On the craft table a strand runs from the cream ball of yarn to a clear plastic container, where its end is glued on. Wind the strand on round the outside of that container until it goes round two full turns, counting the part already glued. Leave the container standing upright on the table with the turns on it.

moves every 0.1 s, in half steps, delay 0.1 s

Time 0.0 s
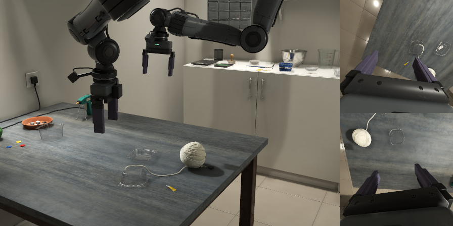C517 R486566612492600495403493524094e575530589 L454582503496600506520495598094e480491433

hold
B505500500
B518500500
B531500500
B537500500
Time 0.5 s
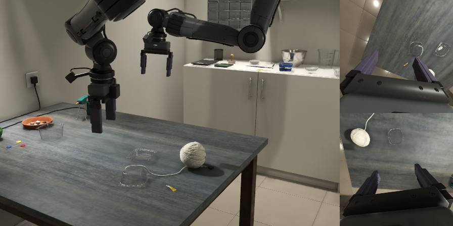C517 R480566616492600495403493524094e569530592 L448582507496600506520495598094e474491436

B531500500
B516500500
hold
hold
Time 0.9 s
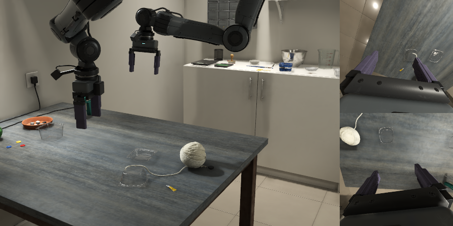C517 R472565621492600495403493524094e561530597 L440582512496600506520495598094e466491441

hold
hold
hold
hold
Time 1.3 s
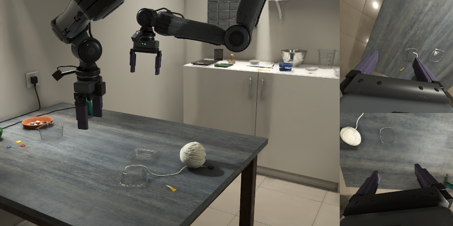C517 R472566620492600495403493524094e562530597 L440582511496600506520495598094e467491441

R515506490502488502494 L503504504500504500490
R531514477505474505500 L507508509500508500500
R549524466507460509500 L514514514498512500500
R562528458510448511500 L517518518498516500500
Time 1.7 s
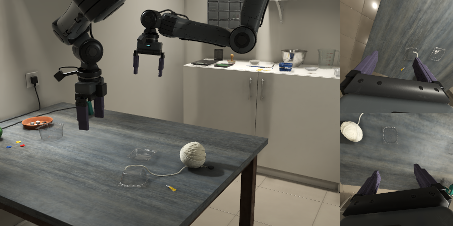C517 R479568616488599496401489505088e571532593 L442584513496600506526496597084e466492442

R575534448514434512500 L522522523498522500500
R583542438520422513500 L524526527498526500500
R587546436524414512500 L524530527498528500500
R585546436526412512500 L523530529498528502500
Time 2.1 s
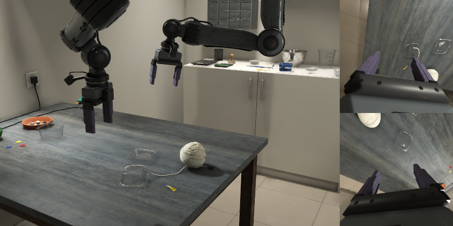C517 R494576605481598501412483456088e590533590 L446588518497600505541497591084e466496446

R574542442526418510500 L522528527498526502500
R565540447526424510500e563462644 L520526525498524500500
R554538455526430508500e523456648 L516524522498524500500
R549536462525436506500e488458627 L515522518500522500500
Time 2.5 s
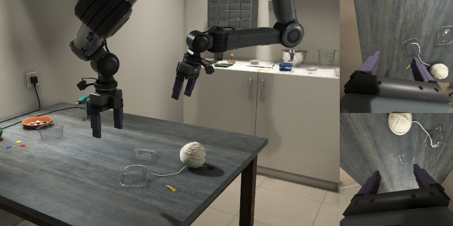C517 R512586591469595507462494407088e612524622 L451595524497600504560499580084e467501452

R545534465525442504500e465466599 L514520514500518500500
R545534465527442504500e456480566 L515520516498520500500
R545536465529438504500e458494531 L515522518498522500500
R545538465533434503500e461506508 L517524518498522500500
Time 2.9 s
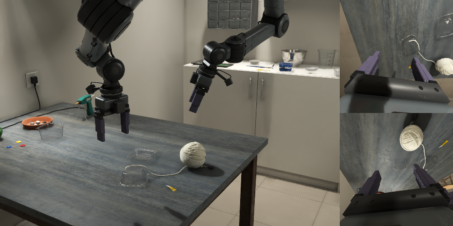C517 R520593584463592510502511401088e605520636 L454600527498600503571499571084e467503455

R544540461539426502500e452514493 L517526518498524500500
R544544461547420501500e450520479 L517528520500528500500
R541546463551420500500 L518530522500530500500
R535546464553420500500 L517530520498530500500
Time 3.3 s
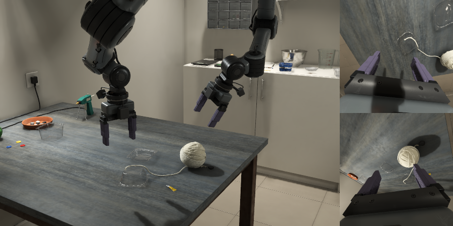C517 R530602576454588515553540426088e595522635 L458606532498600503584500555084e467506460

R530546469554422498500 L517530520498528500500
R524544472556424497500e499524441 L515530520498528500500
R518544473560424495500e532522432 L515530516498528500500
R517546477562426492500e532520432 L517530516500528498500
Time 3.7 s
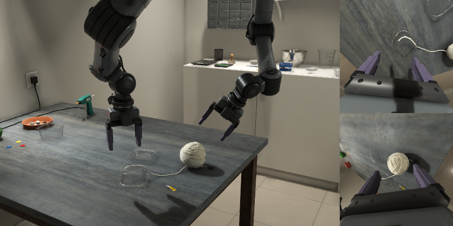C517 R536612569444580520580559490088e589527625 L461613536499600501594501535084e467509466

R509546480564428492500e514518437 L514530514500530498500
R503544483564432492500e506514436 L510530515500530500500
R498542486563436490500 L510528515498528500500
R494540491561440490500 L512528510498526500500
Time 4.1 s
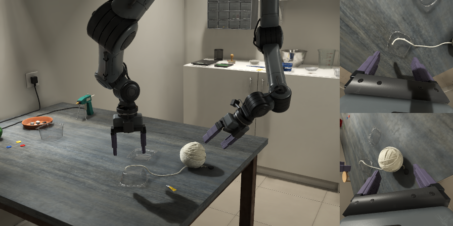C517 R538622565436572525570542558088e594531610 L465619539500600501599500513084e468511472

R489534496555450491500e492508447 L508522511500522500500
R491528497545460493500e498504452 L505518507500518500500
R495522497533470493500 L507514505500514500500
R494516501523480494500 L505510505500510500500
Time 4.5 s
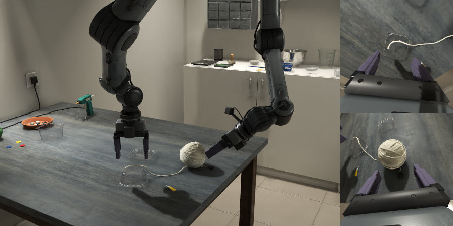C517 R536630563430565528542506591088e591533596 L467625541500600500600500495084e468513478

R496508501514490498500 L500506502
hold
hold
hold
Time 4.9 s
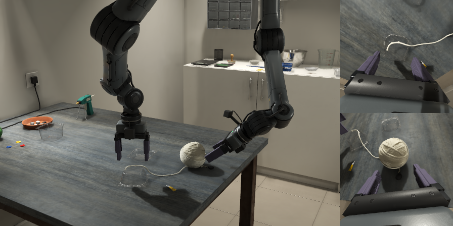C517 R535631563429564529538500593088e590533594 L467625542500600500600500493084e468513478

R496506503 L500514500
R492514503 L500530498
R487522506 L500538498
R481528509 L498540498
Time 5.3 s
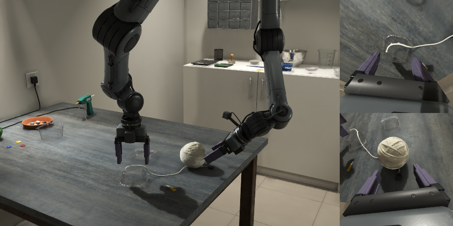C517 R534633564429564529538500593088e590533593 L467630542500600500600500493084e469514480

R478528512 L498536500
R478522512 L500528500
R480514511 L502520500
R481508507 L500512500
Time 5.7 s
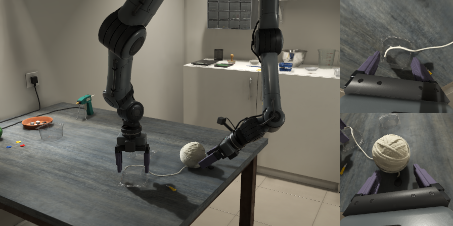C517 R529639567429564529538500593088e587533588 L466638541500600500600500493084e472516485

hold
hold
R502500502 L500500500500500500497
R500500502
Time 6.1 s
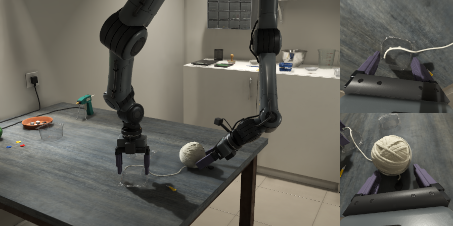C517 R527639567429564529538500593088e586533588 L466638541500600500600500493084e472517485

hold
L500500500500500500497
hold
L500500500500500500497
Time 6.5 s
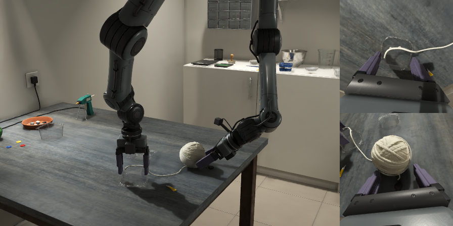C517 R527639567429564529538500593088e586533588 L466638541500600500600500493079e472517485

hold
L500500500500500500497
hold
L500500500500500500497
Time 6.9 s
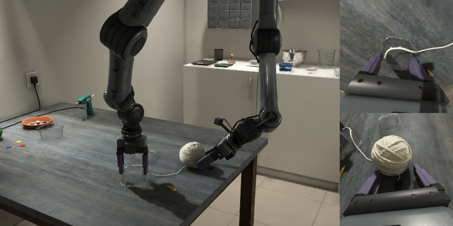C517 R527639567429564529538500593088e586533588 L466638541500600500600500493072e472517485

hold
hold
L500500502500500500497
hold
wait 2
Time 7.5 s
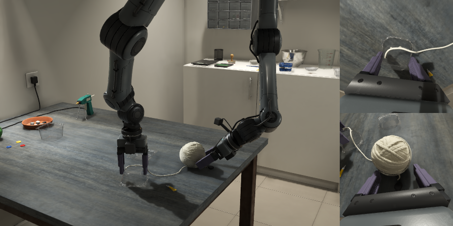C517 R527639567429564529538500593088e586533588 L467638541500600500600500493070e472517486

L504480501500498500500
L511460506500492500500
L513452508500482500500
L518452509500472498500
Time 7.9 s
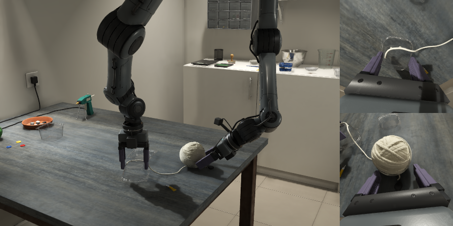C517 R527639567429564529538500593088e586533588 L468632542500600500600500498070e471516483

L520458509500458500500
L518468509500444500500
L515478508500434498500e530520483
L509486505500426500500
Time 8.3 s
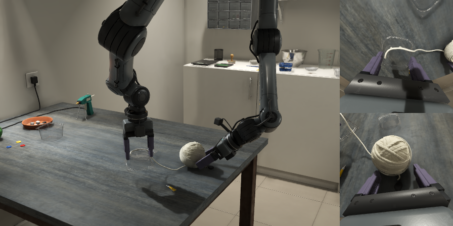C517 R527639567429564529538500593088e586533588 L472623545500600500592500540070e474517477

L506494501498420500500
L502498502500418500500
L500502502500418500500
L498502498500416500500
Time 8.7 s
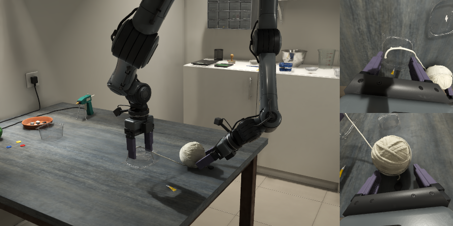C517 R527639567429564529538500593088e586533588 L473623545500600500551500586070e482522474

L493500497500412500500
L491500497500410500500e549520492
L489504496500408500500e554522496
L489508494500406500500
